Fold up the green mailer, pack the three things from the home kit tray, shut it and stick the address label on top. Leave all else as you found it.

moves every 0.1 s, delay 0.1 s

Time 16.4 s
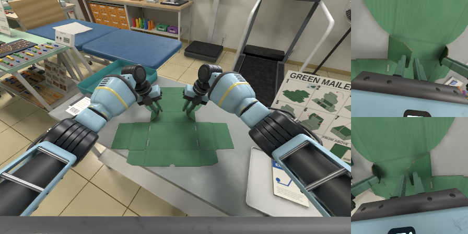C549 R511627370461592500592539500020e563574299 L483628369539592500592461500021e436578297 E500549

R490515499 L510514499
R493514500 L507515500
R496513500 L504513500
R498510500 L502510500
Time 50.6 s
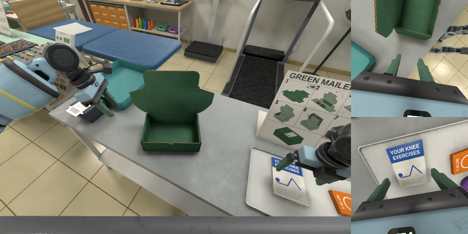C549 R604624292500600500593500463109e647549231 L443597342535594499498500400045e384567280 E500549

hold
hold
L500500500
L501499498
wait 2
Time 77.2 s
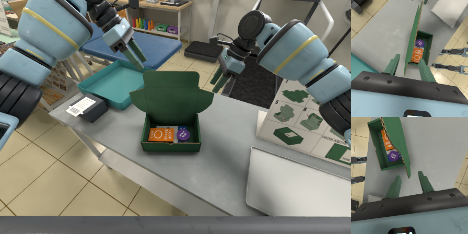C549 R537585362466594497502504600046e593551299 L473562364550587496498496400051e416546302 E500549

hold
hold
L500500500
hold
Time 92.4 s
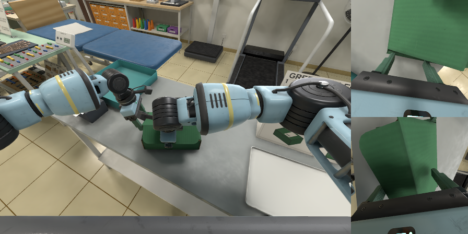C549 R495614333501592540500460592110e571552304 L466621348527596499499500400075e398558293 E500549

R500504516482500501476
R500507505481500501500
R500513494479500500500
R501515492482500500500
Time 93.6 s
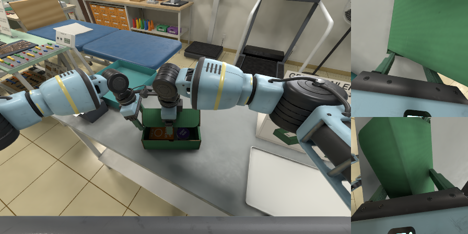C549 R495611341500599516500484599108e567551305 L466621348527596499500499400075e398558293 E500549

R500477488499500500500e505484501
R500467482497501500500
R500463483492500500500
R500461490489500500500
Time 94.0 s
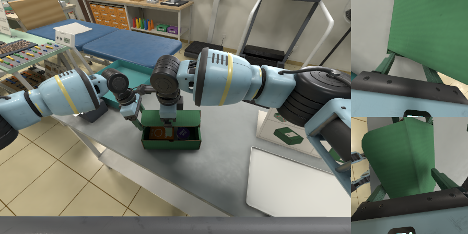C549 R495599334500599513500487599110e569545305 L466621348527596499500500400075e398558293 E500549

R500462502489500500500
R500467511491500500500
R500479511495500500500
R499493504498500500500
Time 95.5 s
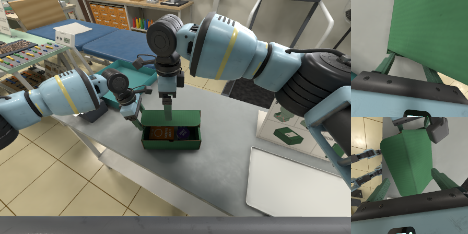C549 R495587337500600500501500600110e565540305 L466621348527596499499500400075e398558293 E500549

R501540502e502520500
R500537496500500500487e505519499
R500534494e504517499
R500529496500500500489
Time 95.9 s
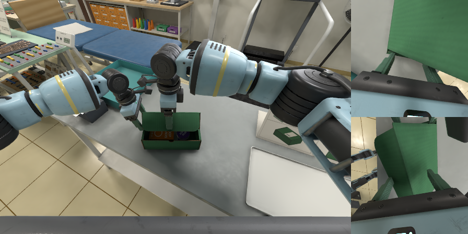C549 R495602336500600500501500600091e565546305 L466621348527596499499500400075e398558293 E500549

R500523501
R500519505500500500493
R501515509
R501513510
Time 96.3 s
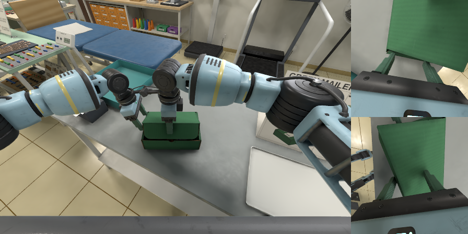C549 R495610337500600500500500600074e565552305 L466621348527596500499500400074e398558293 E500549

R500512507
R500514503
R500515500 L499507500500500501500
R500514499
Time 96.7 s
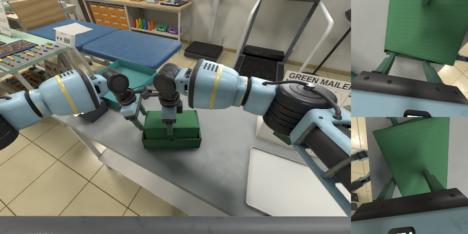C549 R495614338500600501500499600075e564554305 L466621349527596500499500400074e398558293 E500549

R500510500
hold
hold
R501506499498499500512
R501508496498497500520
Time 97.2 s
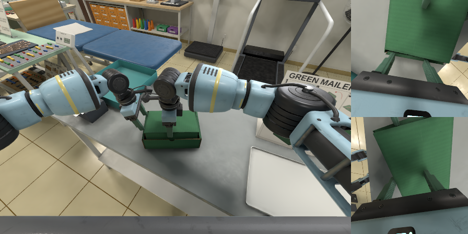C549 R495617337500600501500499600075e565555304 L466621348527596500499500400074e398558293 E500549

R501511494
R501511495
R501512497
R501512498
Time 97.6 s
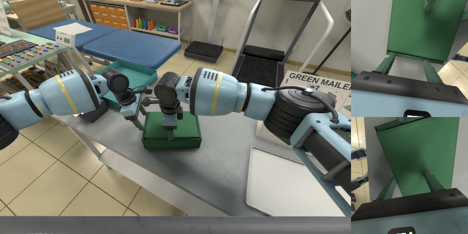C549 R495620335500600501498499600076e566558304 L466621348527596500499500400074e398558293 E500549

R500508500
R500503501 L499504500
R500488500e501491502 L496489500500498501500
R501474500e504483502 L493475501500497501500
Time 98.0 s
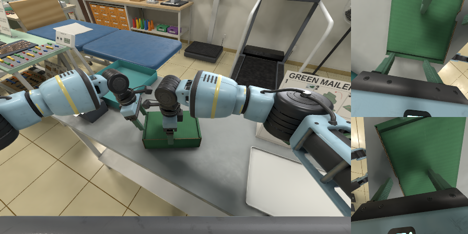C549 R495621335500600501498499600094e566558304 L466621348527596500500500400075e398558293 E500549

R500476499 L495475501
R499490498
hold
L499501501
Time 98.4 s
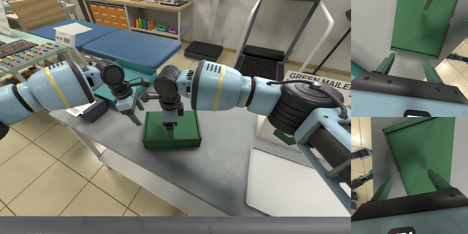C549 R496613334500600500498500600095e567553304 L464613348526597501502500400075e396554293 E500549

hold
hold
R500500498
R500500498
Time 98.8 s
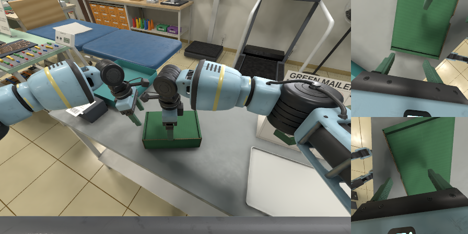C549 R496613334500600500498500600095e567553304 L464613348526597501502500400075e396554292 E500549

hold
hold
R526492506500500505488 L471494502507503500481
R552485512500500510476 L442488504515507501465
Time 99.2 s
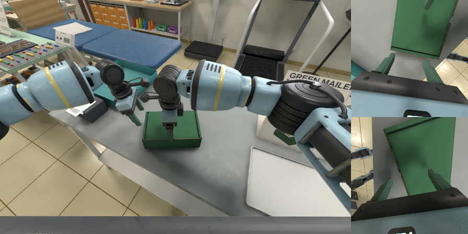C549 R496613333500600500497500600095e567553304 L463613348526597502501501400074e396554292 E500549

R564481514500500512500 L430486505518509501500e448492459
R563482512500500512480 L431489505518509501500e455493458
R563482513500500512500 L430493506518509501500e459495455
R562482513499500511488 L430497506518509502500
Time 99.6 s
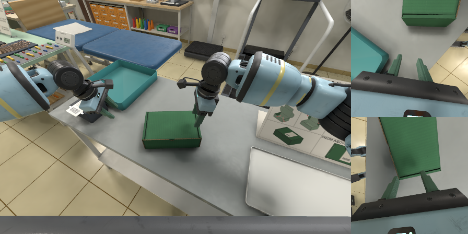C549 R523605340482598500498499600058e594553299 L433608351526593524489528405040e376552277 E500549

R562482514499500511500e545497473 L430499505518509502500
R558482513500500511500e537496475 L430498505518509501500
R536489508500500507500 L430502505518509501500
R512497502 L431505505518509502500
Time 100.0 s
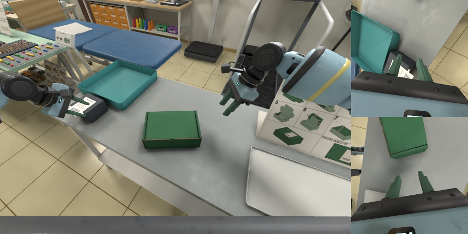C549 R548597345466594500498500600046e615552287 L403607353530585544476552418040e363551258 E500549

L432506505518509502500
L436506505517508502500
L458504503512505501500
L484501501
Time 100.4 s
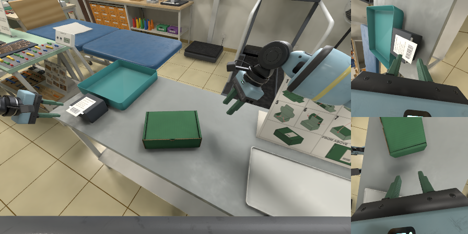C549 R549597345466594499497500600046e617552286 L374609355535571561466570438040e359554246 E500549

hold
hold
hold
hold
L501501500
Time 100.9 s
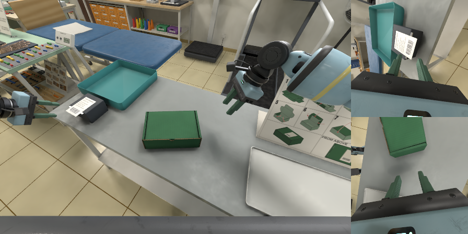C549 R549597345466594499498500600046e616552286 L374609355535571562466571438040e359554246 E500549

L502501500
hold
hold
hold
L509514507
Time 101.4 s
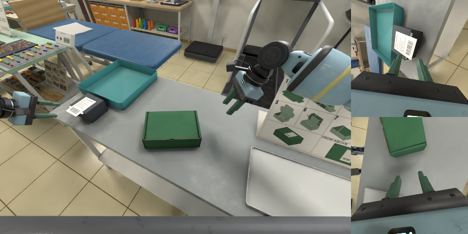C549 R549597345466594499498500600046e616552286 L374610355535571562466571438040e359554246 E500549

L517527513
L517527515
L510517513
L507507511
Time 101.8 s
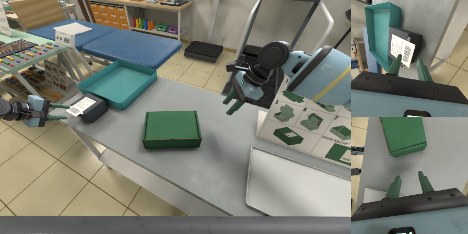C549 R549597345466594499498500600046e616552286 L380619360535571562466571438040e362559252 E500549

L506501510500500500490
L504495508
L503494506500500500470
L502494504
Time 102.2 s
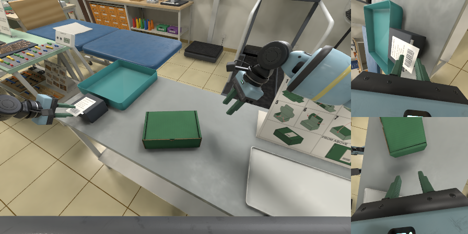C549 R549597345466594499498500600046e616552286 L382619363535571561465570438024e363560255 E500549

hold
hold
hold
hold
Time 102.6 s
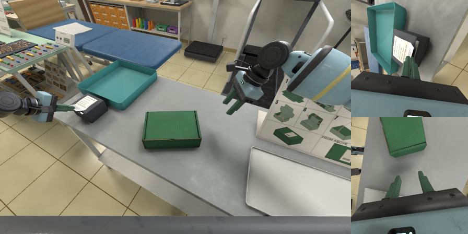C549 R549597346466594499498500600046e616552286 L383617365535570562466572439000e363559256 E500549

L499504498
L498497498
L498487497
L499476498499500501500
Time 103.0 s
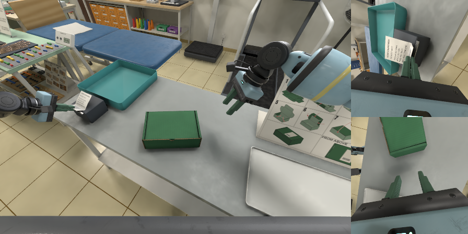C549 R549597345466594499498500600046e616552286 L383616365535570562466572439000e363559255 E500549

L501467501
L502462503
L507460503
L530474497500497500500
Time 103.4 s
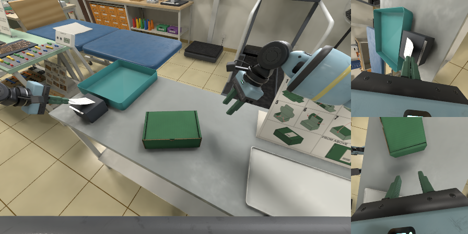C549 R549597345466594499498500600046e616552286 L383603365535571562465571438000e362555254 E500549

L555491490500493500500
L568499486500491500500
L569499486500491499500
L569500486500491499500
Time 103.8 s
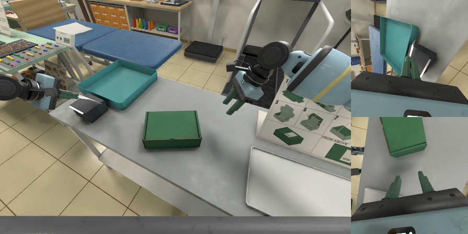C549 R549597345466594499498500600046e616552286 L406596361528571565471570435000e362553254 E500549

L569500487500491499500e513506525
L568500487500490499500
L568500487500490499500
L568500487500491499500
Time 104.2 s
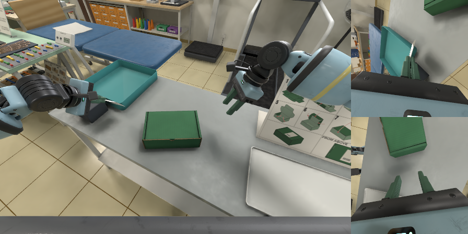C549 R549597345466594499498500600046e616552286 L436596355519571568481571432000e370557267 E500549

L568500487500491500500
L568501486500491500500e549512546
L569501486500491500500e557510545
L568500486500491500500e564510541
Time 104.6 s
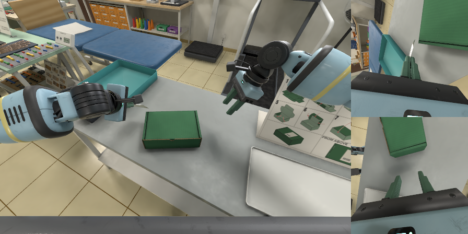C549 R549597345466594499498500600046e616552286 L465596349510571570490571430000e391563287 E500549

L568500486500491500500e570510536
L568500486500491500500e574507529
R500500500 L564501486500492500500e572505520
L540500490500495500500
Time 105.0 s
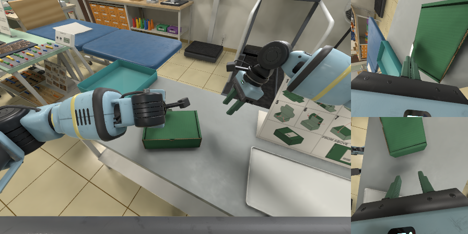C549 R549597345466594499498500600046e616552286 L495596343500571571499571429000e421566299 E500549

L514500496
hold
hold
hold
